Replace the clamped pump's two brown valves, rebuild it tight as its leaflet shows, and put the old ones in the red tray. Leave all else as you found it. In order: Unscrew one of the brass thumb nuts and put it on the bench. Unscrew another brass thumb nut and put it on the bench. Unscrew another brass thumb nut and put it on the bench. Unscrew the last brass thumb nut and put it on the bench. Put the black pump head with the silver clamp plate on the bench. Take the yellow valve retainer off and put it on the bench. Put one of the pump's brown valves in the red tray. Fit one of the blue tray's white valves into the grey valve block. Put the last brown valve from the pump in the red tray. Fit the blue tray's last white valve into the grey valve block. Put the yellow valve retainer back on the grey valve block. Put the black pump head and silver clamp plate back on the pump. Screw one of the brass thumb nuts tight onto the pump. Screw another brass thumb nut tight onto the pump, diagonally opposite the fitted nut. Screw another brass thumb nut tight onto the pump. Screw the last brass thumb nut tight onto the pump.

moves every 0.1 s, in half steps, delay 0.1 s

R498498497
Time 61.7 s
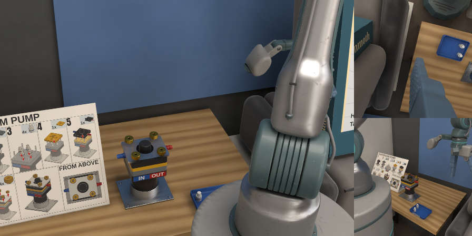C536 R590688531500600500403500474090e571553467

R495488496500504500500
R491476496500512500480
R472464497502526499500
R446458497502540499500
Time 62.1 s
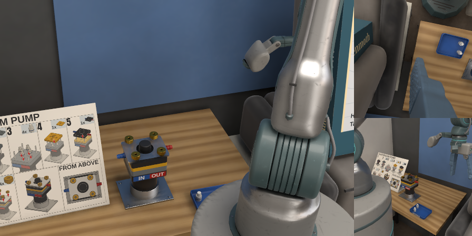C536 R588685531500600500402500480070e570552466

R414460496500550500500
R392470495500556500500
R381482496500556500500
R376490496501554502500
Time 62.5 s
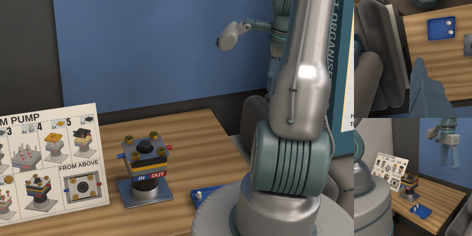C536 R570678530501600500402501518070e562549460

R376494496501552502500
R376496496501552502500
R376498496502552503500
R376500496500552504500
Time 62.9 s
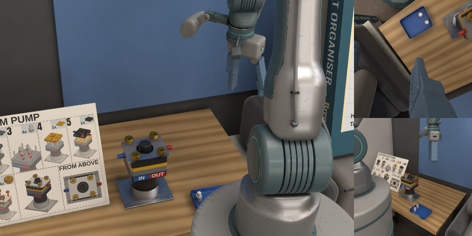C536 R543677530502600500416501555070e553548459

R376500496499550503500
R375500497501550502500
R376500496501552502500
R376502496502552503500
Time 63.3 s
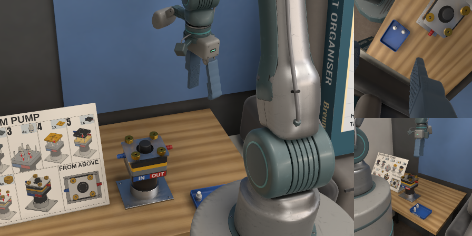C536 R517677530501600500443501582070e543550461

R385504498502550503500
R396508498501546502500
R423512499499538503500
R452514500500528504500
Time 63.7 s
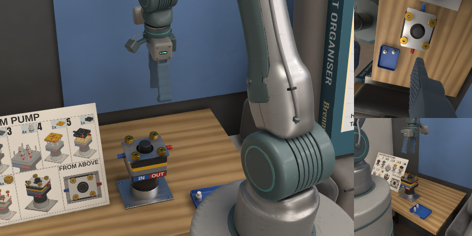C536 R493679529501600500476500597070e532553464

R480510499501516502500
R496504498
R501500497501500502500
hold
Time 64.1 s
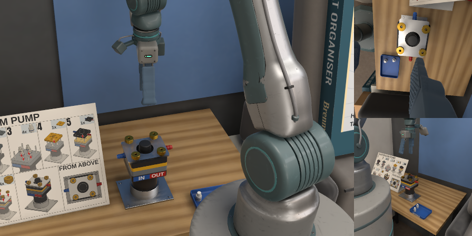C536 R488681529501600500486500599070e528555465

hold
hold
B502502500
B504503500
B506505500
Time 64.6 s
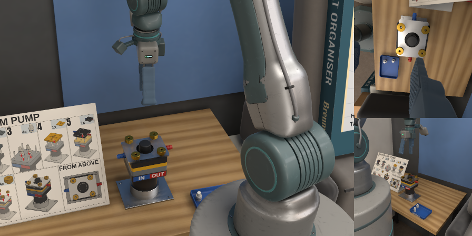C536 R488681529500600500486500599070e528555466

B507506500
B507506500
B507506500
B506505500
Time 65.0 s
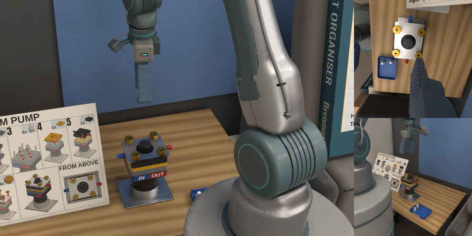C536 R485681531500600500486500599070e525555468

B505504500
B504503500
hold
hold
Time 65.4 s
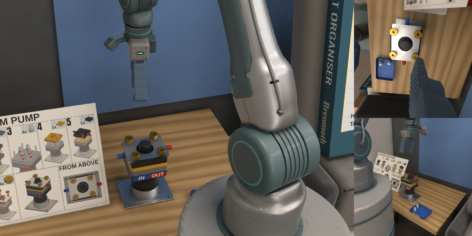C536 R483681533500600500486500599070e523555469

hold
B501501500
B502502500
hold
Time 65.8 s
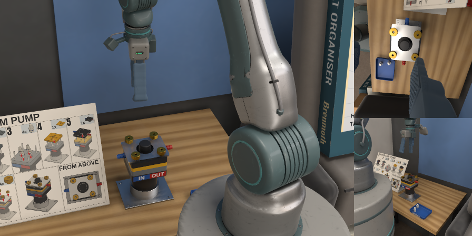C536 R483681533500600500486500599070e522555470

R502498499 B502502500
B503502500
B504503500
B504503500
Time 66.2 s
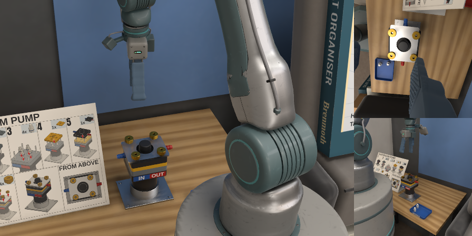C536 R482681534500600500486500599070e521555470

B504503500
B503503500
B504504500
B504504500
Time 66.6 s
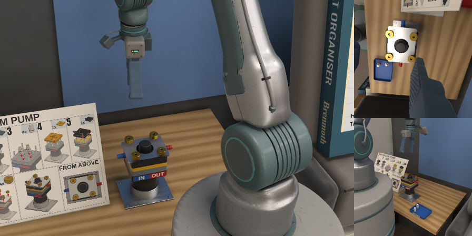C536 R480681535500600500486500599070e520555471

B504503500
B504503500
B504503500
B504503500
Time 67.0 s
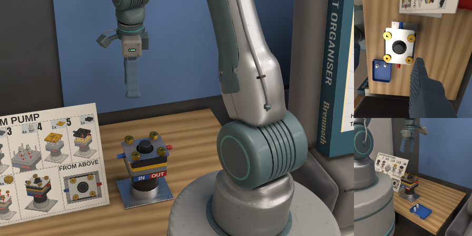C536 R478681536500600500486500599070e518555473

B504503500
B504503500
B500500500
hold
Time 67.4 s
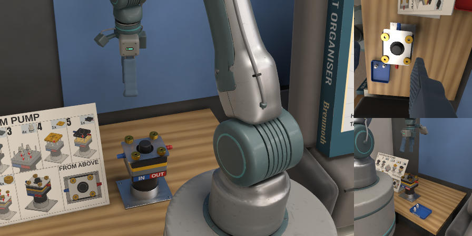C536 R476681538500600500486500599070e516555474

hold
hold
hold
hold
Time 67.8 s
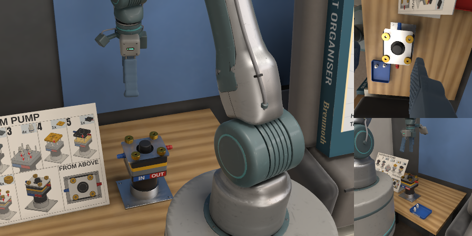C536 R477681537500600500486500599070e516555474

hold
hold
hold
hold
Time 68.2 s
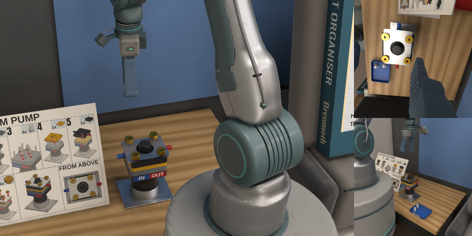C536 R477681537500600500486500599070e516555474

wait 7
B498498500
B496497500
B495496500
B500500500
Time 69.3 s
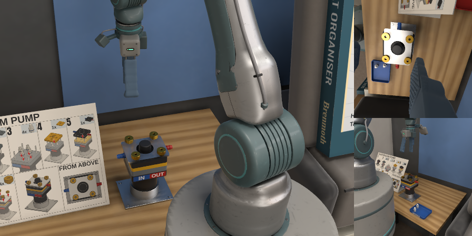C536 R477681537500600500486500599070e517555473

B505500500
B511497500
B513494500
B509495500
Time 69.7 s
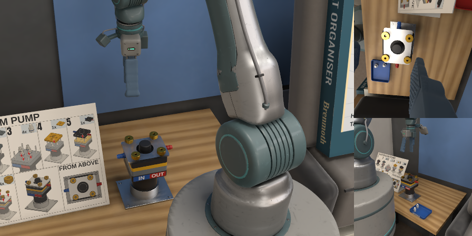C536 R477681538500600500486500599070e517556475

hold
hold
hold
hold
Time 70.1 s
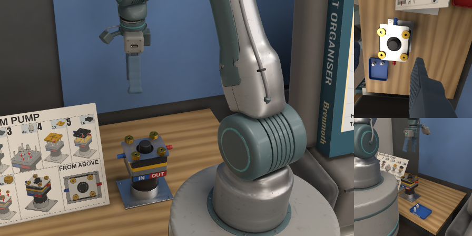C536 R479681541500600500486500599070e518555477

hold
hold
hold
hold
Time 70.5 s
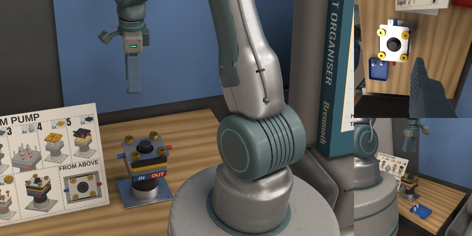C536 R479681541500600500486500599070e518555478

hold
hold
R502500499
R503512498e498516504
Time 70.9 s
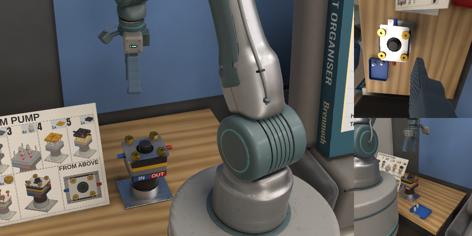C536 R479681541500600500486500599070e518555477

R503528498e498534504
R503544498e499546506
R502548499e497548507
R502546499e497546507
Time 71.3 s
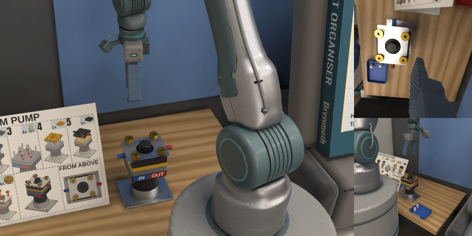C536 R479689541500600500486500599070e518561478

R502538496e499542503
R502524496e502538496
hold
hold
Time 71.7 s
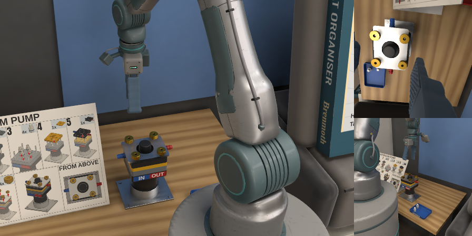C536 R479696541500600500486500599070e518570478

hold
hold
hold
R503484498
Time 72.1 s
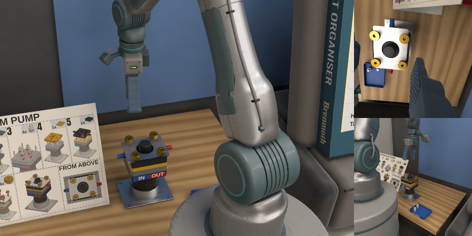C536 R479696541500600500486500599070e518570477

R502472496500502500500
R504468491500510500500
R509472480500516500461
R517482456500524500500
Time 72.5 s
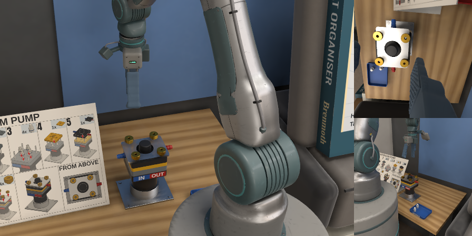C536 R479691540500600500491500600070e519569475

R522492434500532500500
R524512426500540500500
R521534432498544501500
R517570449498550501500
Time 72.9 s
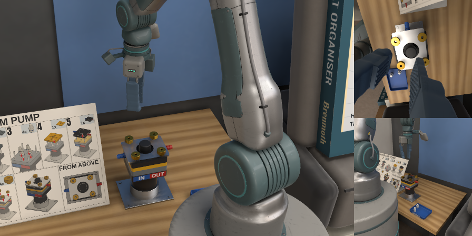C536 R483692527500600501516499599031e523564467

R511596465500554500500
R507602477500552500500
R503588486500542500500
R505564492500530500500
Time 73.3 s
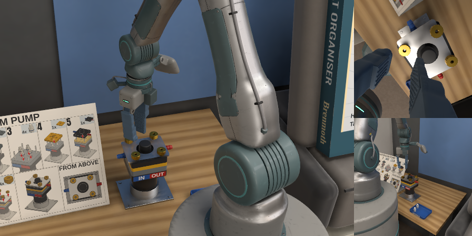C536 R485711520500600500552500585031e518568472

R503540498500518500500
R503516498
R503504498501502502500
hold
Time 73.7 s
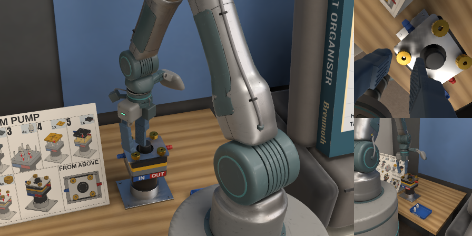C536 R485719520500600500562500579031e514573479

hold
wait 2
R503496498
R503494498
hold
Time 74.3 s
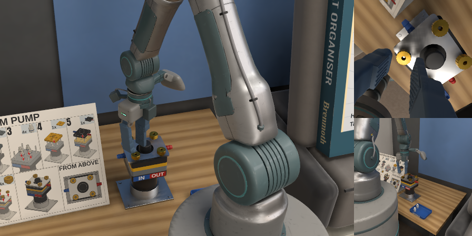C536 R485719520500600500562500579031e514572479

hold
hold
R502510496
R502524496
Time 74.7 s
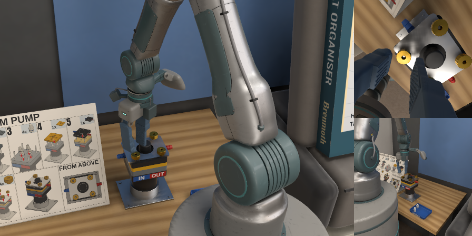C536 R485719520500600500562500579031e514572478

R501532497
R501534497
R502530496
R502524496500500500481
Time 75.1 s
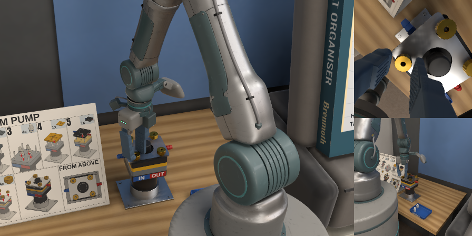C536 R485726519500600500562500579031e511576482

R501512497
R500502496
hold
hold
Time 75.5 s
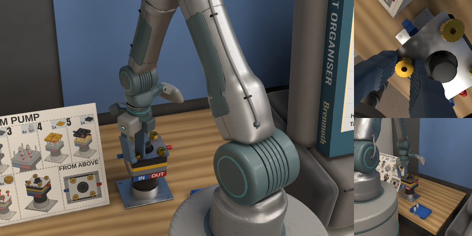C536 R485729519500600500562500579023e509578484

hold
hold
hold
R500496500498472501500
R497496502498442501500
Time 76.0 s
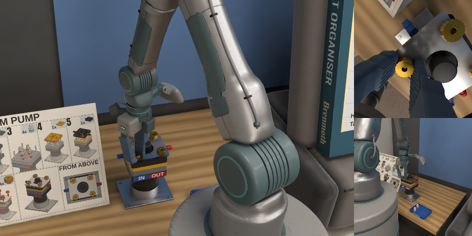C536 R485729519500600500560499580023e509578484

R494496502498420501500
R493496500498410501500
R492496498499406503500
R493496497499406503500
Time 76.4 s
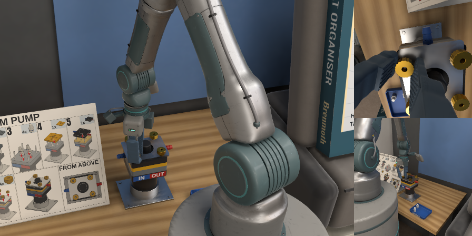C536 R483729519501600500503500600023e508579485

R492496495500406500500
R494496494500406500500
R496496493498416501500
R496496493498432501510
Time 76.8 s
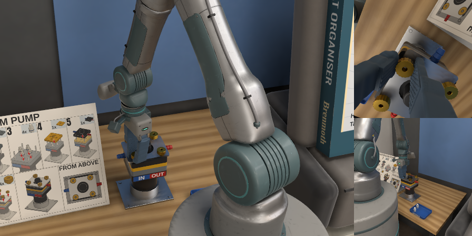C536 R481729519500600501438500579022e507579484

R498496497498460501509
R497498499498492501500
R500498504500530500500
R506498506500562500500
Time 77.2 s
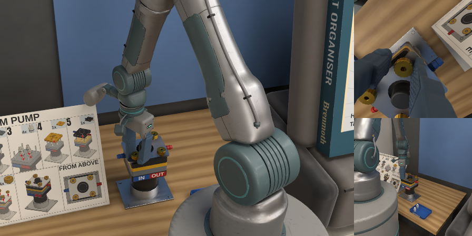C536 R480729519500600500423500564031e507579484

R512498504500588500500
R515498505500602500500
R515498502500606500500
R516496499500604500500
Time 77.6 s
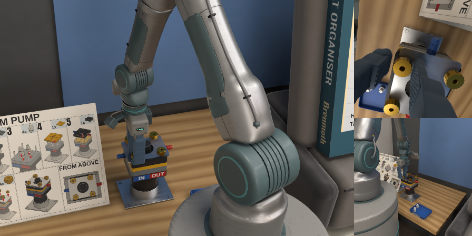C536 R482729520500600500479500598031e508579485

R514496496500594500500
R509498496502576499503
R490498499502544499500
R471496499
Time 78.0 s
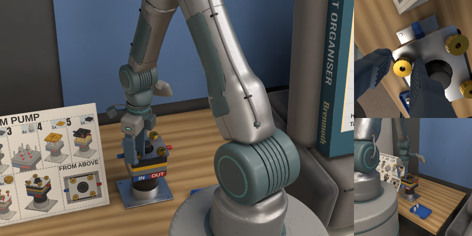C536 R484729520500600500541500591033e509578485

R466496495
R470496483
R480498468
R494498457
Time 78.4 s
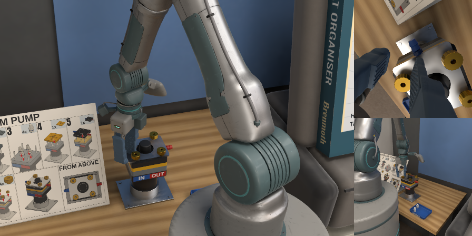C536 R477729520500600501544499590034e506579484

R511498455497500499500
R526498459
R532498472
R536498482
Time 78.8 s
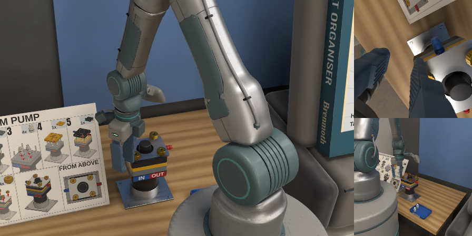C536 R478729512500600500543500590034e505577480

R542498495
R545498507
R536498520
R525500524
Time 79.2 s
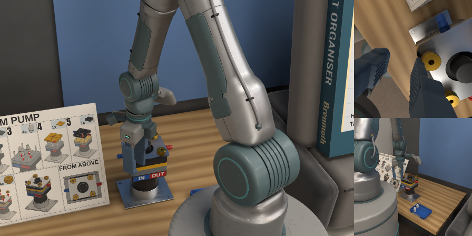C536 R486728510500600499543501590034e509576481

R511500531
R495500534
R478498528
R462498522
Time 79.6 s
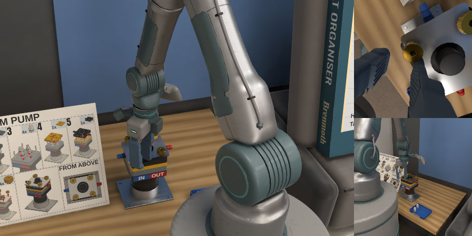C536 R488729517500600499544501590034e511577484

R461498513
R465498508
R467498497
R469498484
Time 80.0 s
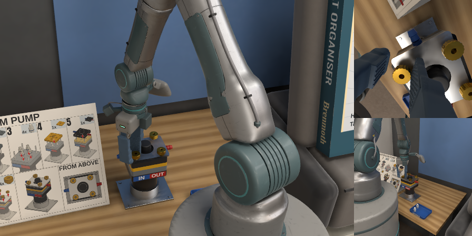C536 R481729521500600500544500590034e508579485

R480498468
R494498457
R511498457
R527498461
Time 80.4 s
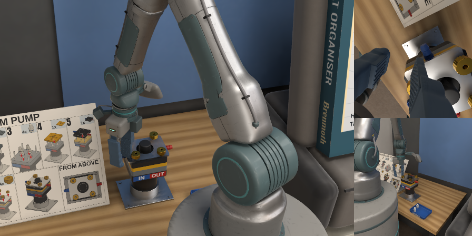C536 R476728516500600500543500590034e505578482

R534498471
R538498481
R542498495
R542498506
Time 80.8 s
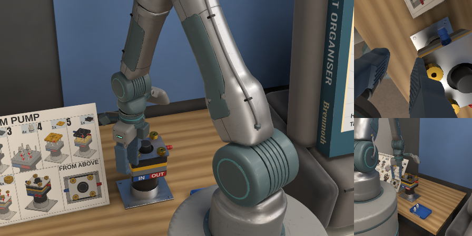C536 R481728510500600500543500590034e507576480

R536498520
R527500523
R512500533
R495498534
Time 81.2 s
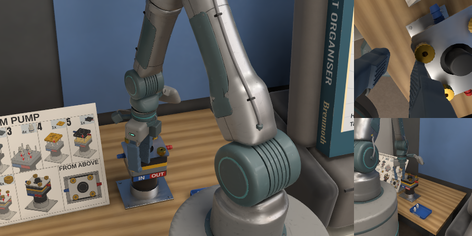C536 R489728513500600499543501590034e511576482

R477498531
R460498526
R456498514
R463496509
